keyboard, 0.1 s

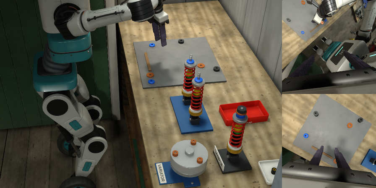R 86 988 1650, 15 99 8, 49 0 -87, 47. L -125 657 1784, -21 91 -36, -36 -41 -84, 128. Base. Camera 1124, 0 62 78, 100 1 0

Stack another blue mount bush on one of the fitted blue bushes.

R> a5 f8 w22 q3
